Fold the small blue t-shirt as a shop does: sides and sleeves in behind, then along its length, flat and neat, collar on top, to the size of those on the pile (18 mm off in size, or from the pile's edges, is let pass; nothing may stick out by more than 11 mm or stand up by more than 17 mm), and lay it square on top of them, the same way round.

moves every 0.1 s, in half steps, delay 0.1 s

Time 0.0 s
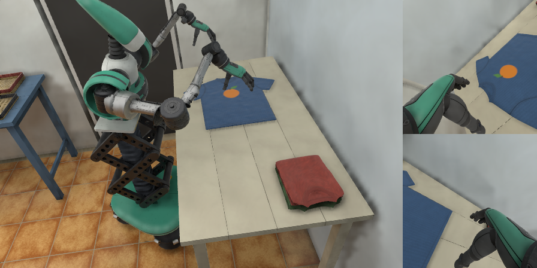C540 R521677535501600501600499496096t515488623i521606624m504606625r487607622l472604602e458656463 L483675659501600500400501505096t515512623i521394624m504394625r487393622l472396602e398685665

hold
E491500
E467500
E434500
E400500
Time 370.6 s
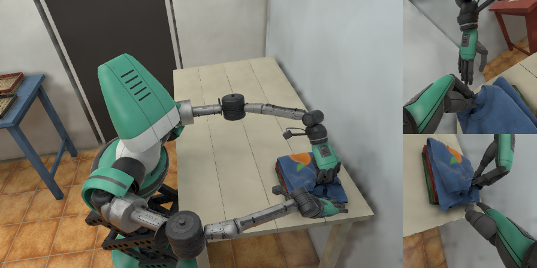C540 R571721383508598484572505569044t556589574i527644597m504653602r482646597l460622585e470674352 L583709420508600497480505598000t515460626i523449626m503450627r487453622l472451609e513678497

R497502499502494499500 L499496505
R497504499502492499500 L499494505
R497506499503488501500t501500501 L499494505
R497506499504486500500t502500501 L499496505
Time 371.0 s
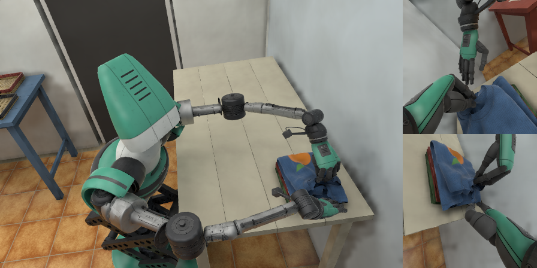C540 R571722383510598485569504572044t554589573i527644597m504653602r482646597l460623585e470675352 L583708421508600497480505598000t515460626i523449626m503450627r487453622l472451609e513678498

R496506500504486500500 L499496505
R496506500503486498500t499500499 L499496505
R496506500503486498500 L499494505
R496506500504486500500 L499496505
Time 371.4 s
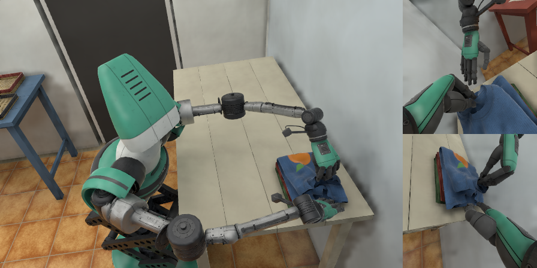C540 R570723383511599489562501579044t556589573i527644597m504653602r482646597l460623585e470678352 L583708422508600497480505598000t515460626i523449626m503450627r487453622l472451609e513678499

R496502500504486500500 L499496505
R497504502504486500500t501500501
R497504502503486498500t502500501
R497502502503486498500
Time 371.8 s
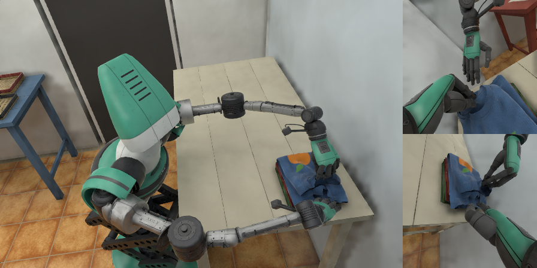C540 R570724384513599493553499585044t554589573i527644597m504653602r482646597l460623585e471680353 L582707423508600497480505598000t515460626i523449626m503450627r487453622l472451609e513678500

R496500500503486501500t499500499
R497500507503490501500
R496502516
R497500525t500500501
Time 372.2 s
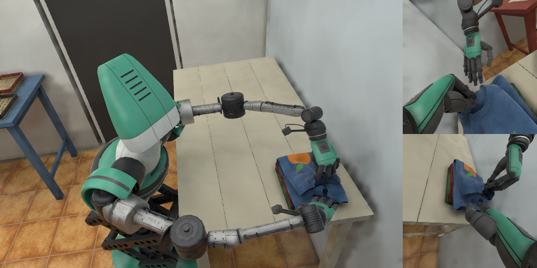C540 R569725385514599497545496589044t554589572i527644597m504653602r482646597l460623585e472682354 L582707423508600497480505598000t515460626i523449626m503450627r487453622l472451609e513678499

R495498534t501500501
R496498540t502500501e502492503
R498500539e503492505
R499504533t499500499e503498505 Le499494503
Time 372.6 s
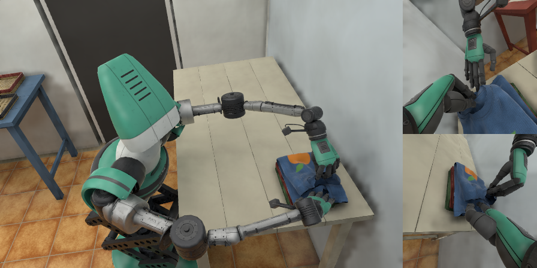C540 R568725391514599497545496589044t555589573i527644597m504653602r482646597l460622585e472681354 L582707423508600497480505598000t515460626i523449626m503450627r487453622l472451609e513678499

R496514524e504506502
R498520513
R499526505
R499526503t501500501
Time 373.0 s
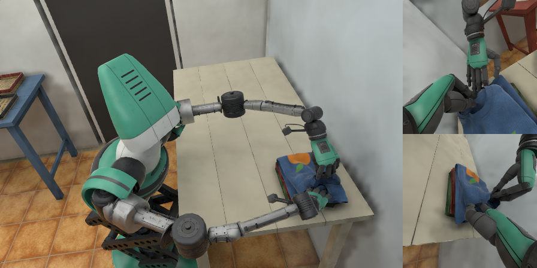C540 R568727396514599497545496589044t554589572i527644597m504653602r482646597l460622585e472682355 L582707423508600497480505598000t515460626i523449626m503450627r487453622l472451609e513677500

R500522500t502500502
R499516498
R498510497t499500499
R498504497
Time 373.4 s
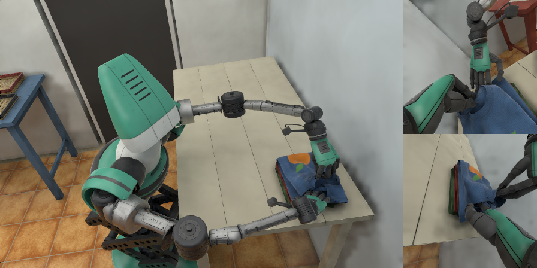C540 R568732396514599497545496589044t556589574i527644597m504653602r482646597l460623585e472684355 L582707423508600497480505598000t515460626i523449626m503450627r487453622l472451609e513677500

R500502496
R500502493t500499500
R501502490t501500501
R500500488t502500501
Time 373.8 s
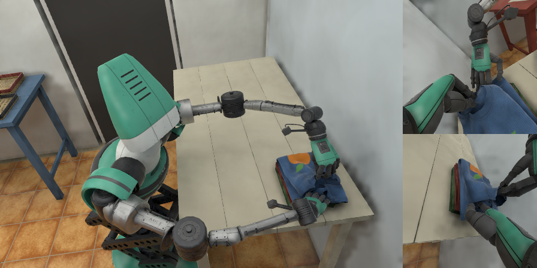C540 R568733395514599497545496589044t554589573i527644597m504653602r482646597l460623585e472685355 L582707423508600497480505598000t515460626i523449626m503450627r487453622l472451609e513677500

R500500488
R502500487t499500499
R502502487t498500499
R501500490
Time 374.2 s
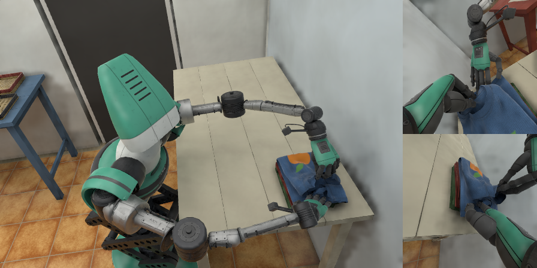C540 R568733392514599497545496589044t555589573i527644597m504653602r482646597l460622585e472685355 L582707423508600497480505598000t515460626i523449626m503450627r487453622l472451609e513677500

R500500493
R500500496t501500501
Rt502500501
hold
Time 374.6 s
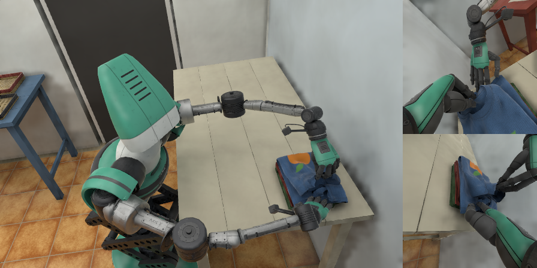C540 R568734391514599497545496589044t554589573i527644597m504653602r482646597l460623585e472685355 L582707423508600497480505598000t515460626i523449626m503450627r487453622l472451609e513677500

Rt499500499
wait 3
Rt501500501
Rt502500502
hold
Rt499500499
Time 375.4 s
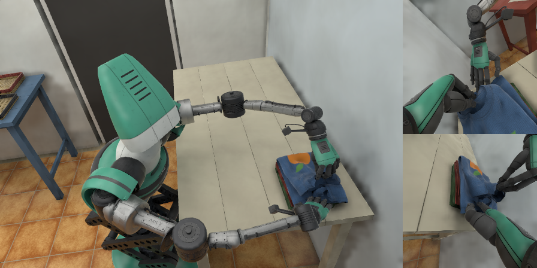C540 R568734391514599497545496589044t555589573i527644597m504653602r482646597l460622585e472685355 L582707423508600497480505598000t515460626i523449626m503450627r487453622l472451609e513677500

hold
Rt498499499
hold
Rt501500501
Rt502500501
hold
Rt499500499
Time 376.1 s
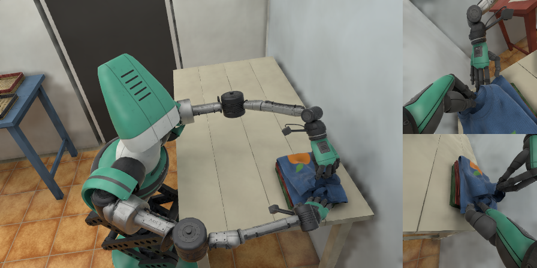C540 R568734391514599497545496589045t554589573i527644597m504653602r482646597l460622585e472685355 L582707423508600497480505598000t515460626i523449626m503450627r487453622l472451609e513677500

Rt498500499
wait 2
Rt501500501
Rt502500501
hold
Rt499500499
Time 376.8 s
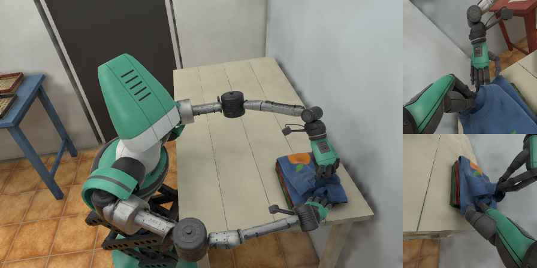C540 R568734391514599497545496589045t554589573i527644597m504653602r482646597l460623585e472685355 L582707423508600497480505598000t515460626i523449626m503450627r487453622l472451609e513677500

hold
hold
hold
Rt501500501
Rt502500502
Rt502500501
Rt499500499
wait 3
Rt501500501
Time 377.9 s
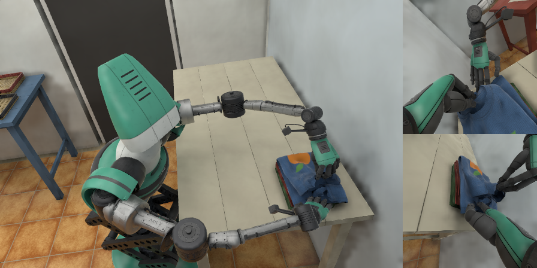C540 R568734391514599497545496589045t554589572i527644597m504653602r482646597l460623585e472685355 L582707423508600497480505598000t515460626i523449626m503450627r487453622l472451609e513677500

Rt502500502
Rt502500501
Rt499500499
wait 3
Rt501500501
Rt502500501
hold
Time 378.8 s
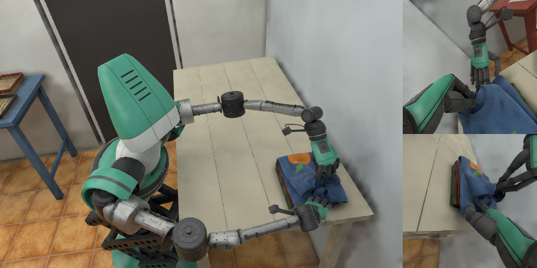C540 R568734391514599497545496589045t554589573i527644597m504653602r482646597l460623585e472685355 L582707423508600497480505598000t515460626i523449626m503450627r487453622l472451609e513677500

Rt499500499
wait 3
Rt501500501
Rt502500502
hold
Rt499500499
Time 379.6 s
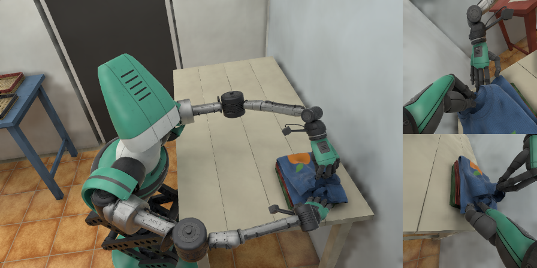C540 R568734391514599497545496589045t556589574i527644597m504653602r482646597l460623585e472685355 L582707423508600497480505598000t515460626i523449626m503450627r487453622l472451609e513677500

Rt498500499
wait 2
Rt501500501
Rt502500501
hold
Rt499500499
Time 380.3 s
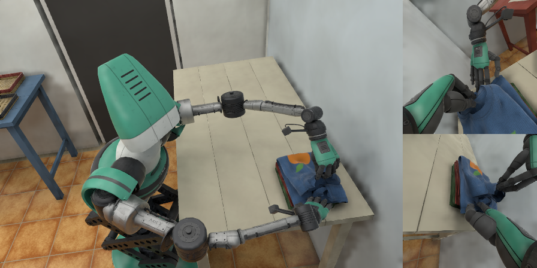C540 R568734391514599497545496589045t555589574i527644597m504653602r482646597l460622585e472685355 L582707423508600497480505598000t515460626i523449626m503450627r487453622l472451609e513677500

hold
hold
hold
Rt501500501
Rt502500501
hold
Rt499500499
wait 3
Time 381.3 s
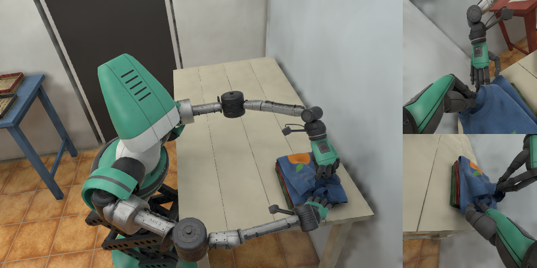C540 R568734391514599497545496589044t554589573i527644597m504653602r482646597l460623585e472685355 L582707423508600497480505598000t515460626i523449626m503450627r487453622l472451609e513677500

Rt501500501
Rt502500501
hold
Rt499500499
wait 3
Rt501500501
Rt502500502
Rt502500501
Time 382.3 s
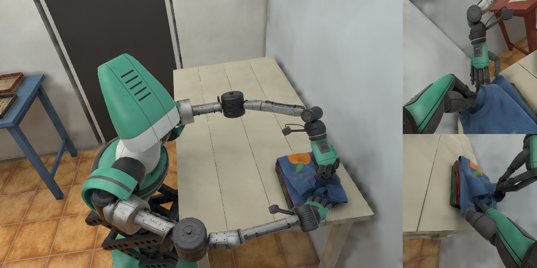C540 R568734391514599497545496589044t554589573i527644597m504653602r482646597l460623585e472685355 L582707423508600497480505598000t515460626i523449626m503450627r487453622l472451609e513677500

Rt499500499
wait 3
Rt501500501
Rt502500502
Rt502500501
Rt499500499
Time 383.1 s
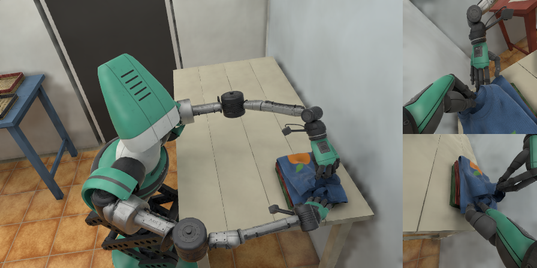C540 R568734391514599497545496589044t555589574i527644597m504653602r482646597l460623585e472685355 L582707423508600497480505598000t515460626i523449626m503450627r487453622l472451609e513677500

hold
hold
hold
Rt501500501
Rt502500502
Rt502500501
Rt499500499
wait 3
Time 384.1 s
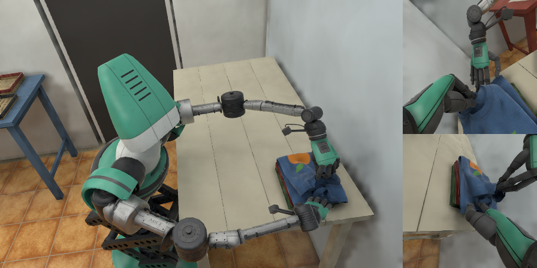C540 R568734391514599497545496589044t554589572i527644597m504653602r482646597l460623585e472685355 L582707423508600497480505598000t515460626i523449626m503450627r487453622l472451609e513677500

Rt501500501
Rt502500502
Rt502500501
Rt499500499
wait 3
Rt501500501
Rt502500502
Rt502500501
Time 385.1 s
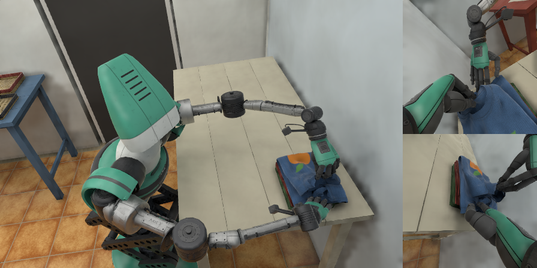C540 R568734391514599497545496589044t554589573i527644597m504653602r482646597l460623585e472685355 L582707423508600497480505598000t515460626i523449626m503450627r487453622l472451609e513677500

Rt499500499
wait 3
Rt501500501
Rt502500501
hold
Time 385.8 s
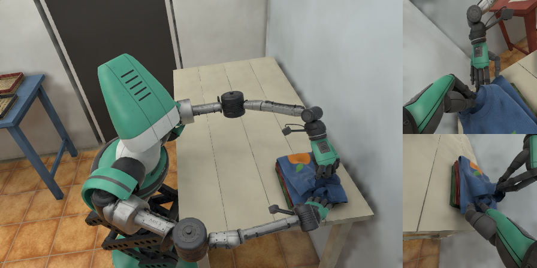C540 R568734391514599497545496589044t555589573i527644597m504653602r482646597l460623585e472685355 L582707423508600497480505598000t515460626i523449626m503450627r487453622l472451609e513677500

Rt499500499
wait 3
Rt501500501
Rt502500502
hold
Rt499500499
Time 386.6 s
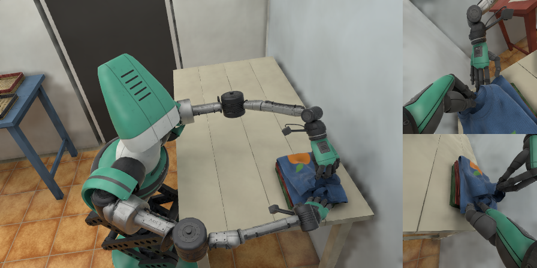C540 R568734391514599497545496589044t556589574i527644597m504653602r482646597l460622585e472685355 L582707423508600497480505598000t515460626i523449626m503450627r487453622l472451609e513677500

hold
Rt498499499
hold
Rt501500501
Rt502500501
hold
Rt499500499
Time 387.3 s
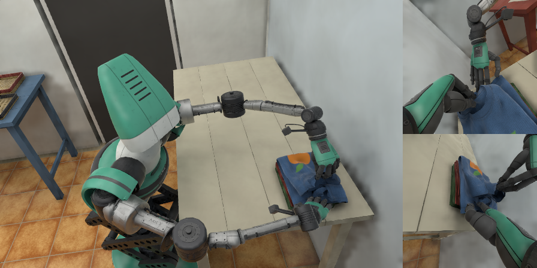C540 R568734391514599497545496589045t554589573i527644597m504653602r482646597l460622585e472685355 L582707423508600497480505598000t515460626i523449626m503450627r487453622l472451609e513677500

Rt498500499
hold
hold
Rt501500501
Rt502500501
hold
Rt499500499
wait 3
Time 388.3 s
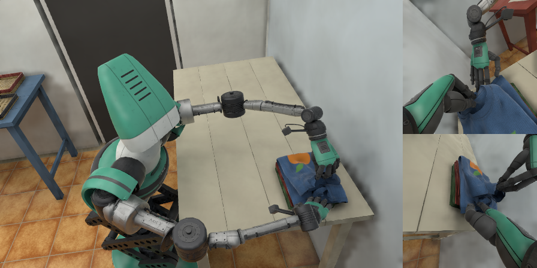C540 R568734391514599497545496589045t554589572i527644597m504653602r482646597l460622585e472685355 L582707423508600497480505598000t515460626i523449626m503450627r487453622l472451609e513677500

Rt501500501
Rt502500502
Rt502500501
Rt499500499
Rt498500499
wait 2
Rt501500501
Rt502500501
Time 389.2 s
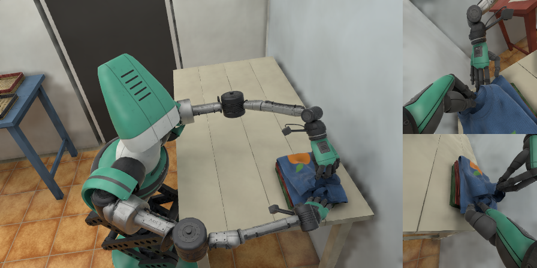C540 R568734391514599497545496589045t554589573i527644597m504653602r482646597l460623585e472685355 L582707423508600497480505598000t515460626i523449626m503450627r487453622l472451609e513677500

hold
Rt499500499
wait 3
Rt501500501
Rt502500501
hold
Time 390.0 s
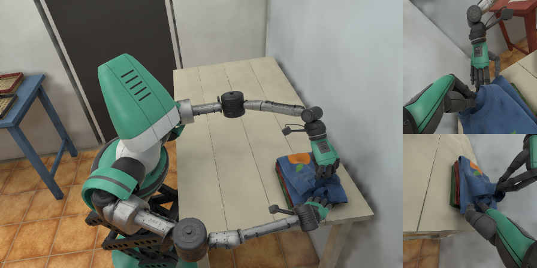C540 R568734391514599497545496589045t555589573i527644597m504653602r482646597l460622585e472685355 L582707423508600497480505598000t515460626i523449626m503450627r487453622l472451609e513677500

Rt499500499
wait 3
Rt501500501
Rt502500502
Rt502500501
Rt499500499
hold
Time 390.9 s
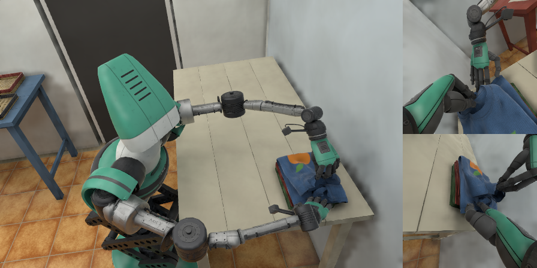C540 R568734391514599497545496589044t555589573i527644597m504653602r482646597l460623585e472685355 L582707423508600497480505598000t515460626i523449626m503450627r487453622l472451609e513677500

hold
hold
Rt501500501
Rt502500502
Rt502500501
Rt499500499
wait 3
Rt501500501
Rt502500501
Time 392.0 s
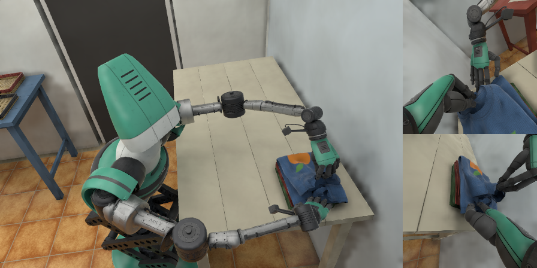C540 R568734391514599497545496589044t554589573i527644597m504653602r482646597l460623585e472685355 L582707423508600497480505598000t515460626i523449626m503450627r487453622l472451609e513677500

hold
Rt499500499
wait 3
Rt501500501
Rt502500502
Rt502500501
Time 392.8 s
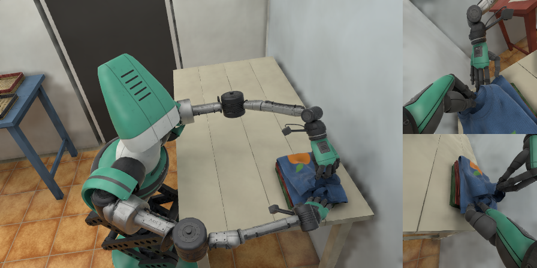C540 R568734391514599497545496589044t554589573i527644597m504653602r482646597l460622585e472685355 L582707423508600497480505598000t515460626i523449626m503450627r487453622l472451609e513677500

Rt499500499
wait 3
Rt501500501
Rt502500502
Rt502500501
Rt499500499
hold
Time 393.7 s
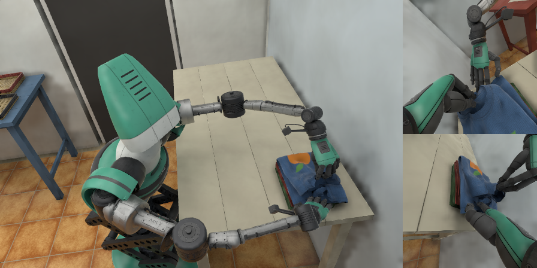C540 R568734391514599497545496589044t555589573i527644597m504653602r482646597l460623585e472685355 L582707423508600497480505598000t515460626i523449626m503450627r487453622l472451609e513677500

hold
hold
Rt501500501
Rt502500502
Rt502500501
Rt499500499
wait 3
Rt501500501
Rt502500502
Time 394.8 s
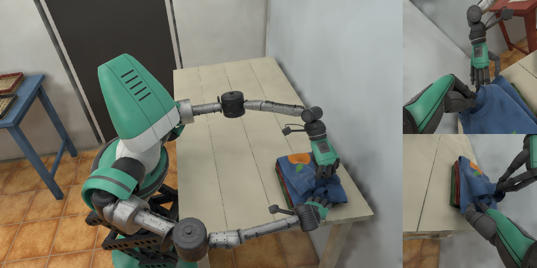C540 R568734391514599497545496589044t554589572i527644597m504653602r482646597l460623585e472685355 L582707423508600497480505598000t515460626i523449626m503450627r487453622l472451609e513677500

Rt502500501
Rt499500499
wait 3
Rt501500501
Rt502500502
Rt502500501
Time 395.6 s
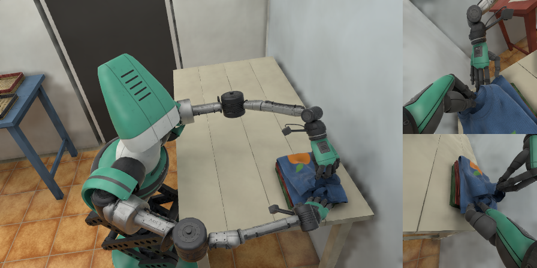C540 R568734391514599497545496589044t555589573i527644597m504653602r482646597l460622585e472685355 L582707423508600497480505598000t515460626i523449626m503450627r487453622l472451609e513677500

Rt499500499
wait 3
Rt501500501
Rt502500501
hold
Rt499500499
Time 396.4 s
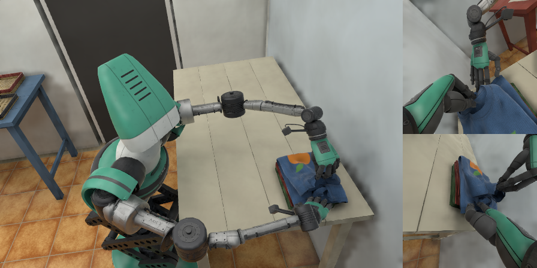C540 R568734391514599497545496589044t555589573i527644597m504653602r482646597l460622585e472685355 L582707423508600497480505598000t515460626i523449626m503450627r487453622l472451609e513677500

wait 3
Rt501500501
Rt502500502
hold
Rt499500499
hold
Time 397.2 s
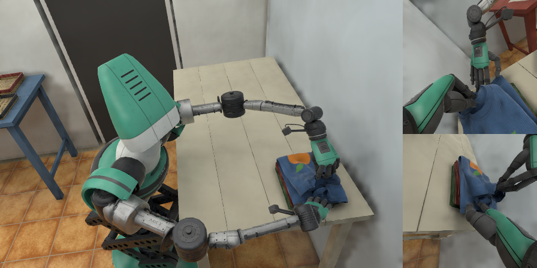C540 R568734391514599497545496589044t554589573i527644597m504653602r482646597l460623585e472685355 L582707423508600497480505598000t515460626i523449626m503450627r487453622l472451609e513677500

Rt498499499
hold
Rt501500501
Rt502500501
hold
Rt499500499
Rt498500499
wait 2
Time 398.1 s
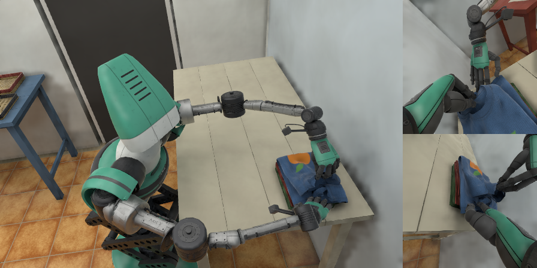C540 R568734391514599497545496589045t554589573i527644597m504653602r482646597l460622585e472685355 L582707423508600497480505598000t515460626i523449626m503450627r487453622l472451609e513677500

Rt501500501
Rt502500501
hold
Rt499500499
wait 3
Rt501500501
Rt502500502
Rt502500501
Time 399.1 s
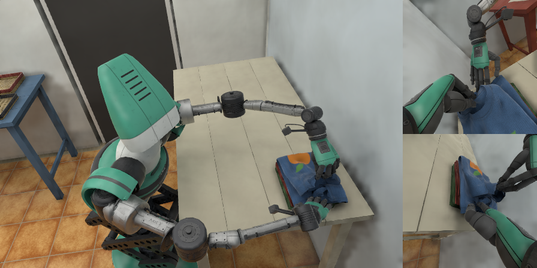C540 R568734391514599497545496589045t554589573i527644597m504653602r482646597l460622585e472685355 L582707423508600497480505598000t515460626i523449626m503450627r487453622l472451609e513677500

Rt499500499
Rt498500499
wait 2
Rt501500501
Rt502500501
hold
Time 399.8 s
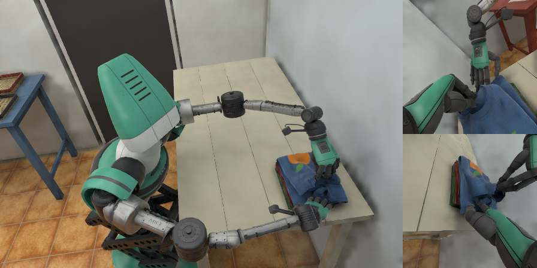C540 R568734391514599497545496589045t554589573i527644597m504653602r482646597l460623585e472685355 L582707423508600497480505598000t515460626i523449626m503450627r487453622l472451609e513677500

Rt499500499
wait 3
Rt501500501
Rt502500501
hold
Rt499500499
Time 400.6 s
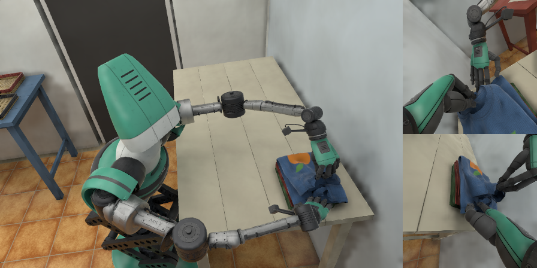C540 R568734391514599497545496589045t554589573i527644597m504653602r482646597l460623585e472685355 L582707423508600497480505598000t515460626i523449626m503450627r487453622l472451609e513677500

hold
hold
hold
Rt501500501
Rt502500502
Rt502500501
Rt499500499
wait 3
Rt501500501
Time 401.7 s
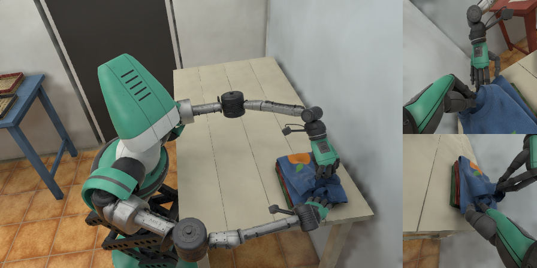C540 R568734391514599497545496589045t554589572i527644597m504653602r482646597l460623585e472685355 L582707423508600497480505598000t515460626i523449626m503450627r487453622l472451609e513677500

Rt502500502
Rt502500501
Rt499500499
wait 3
Rt501500501
Rt502500501
hold
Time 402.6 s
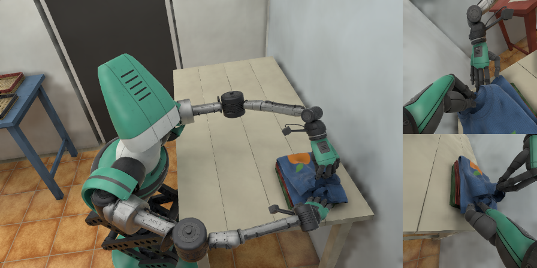C540 R568734391514599497545496589045t555589573i527644597m504653602r482646597l460623585e472685355 L582707423508600497480505598000t515460626i523449626m503450627r487453622l472451609e513677500

Rt499500499
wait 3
Rt501500501
Rt502500502
Rt502500501
Rt499500499
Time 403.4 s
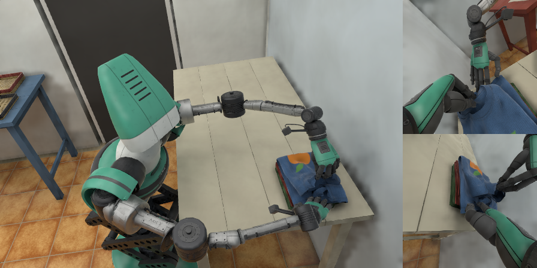C540 R568734391514599497545496589044t554589573i527644597m504653602r482646597l460622585e472685355 L582707423508600497480505598000t515460626i523449626m503450627r487453622l472451609e513677500

hold
hold
hold
Rt501500501
Rt502500502
Rt502500501
Rt499500499
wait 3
Rt501500501
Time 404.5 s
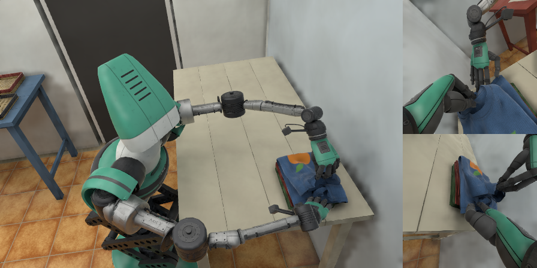C540 R568734391514599497545496589044t554589572i527644597m504653602r482646597l460623585e472685355 L582707423508600497480505598000t515460626i523449626m503450627r487453622l472451609e513677500

Rt502500502
Rt502500501
Rt499500499
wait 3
Rt501500501
Rt502500502
Rt502500501
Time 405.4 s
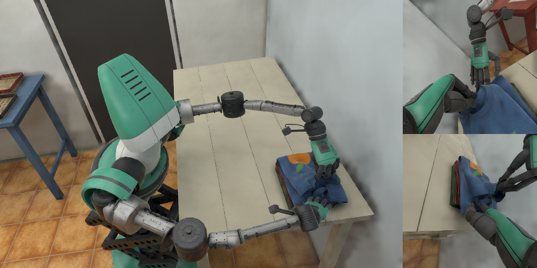C540 R568734391514599497545496589044t555589573i527644597m504653602r482646597l460623585e472685355 L582707423508600497480505598000t515460626i523449626m503450627r487453622l472451609e513677500

Rt499500499
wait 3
Rt501500501
Rt502500502
Rt502500501
Rt499500499
hold
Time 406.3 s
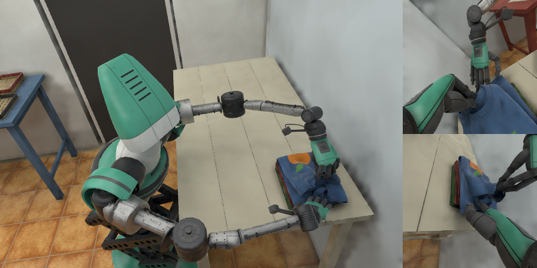C540 R568734391514599497545496589044t554589573i527644597m504653602r482646597l460623585e472685355 L582707423508600497480505598000t515460626i523449626m503450627r487453622l472451609e513677500

hold
hold
Rt501500501
Rt502500501
hold
Rt499500499
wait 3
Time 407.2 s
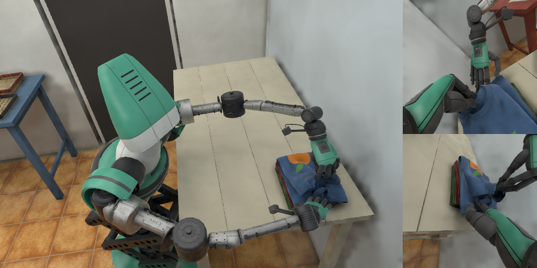C540 R568734391514599497545496589044t554589572i527644597m504653602r482646597l460622585e472685355 L582707423508600497480505598000t515460626i523449626m503450627r487453622l472451609e513677500

Rt501500501
Rt502500502
hold
Rt499500499
hold
Rt498500499
hold
Rt501500501
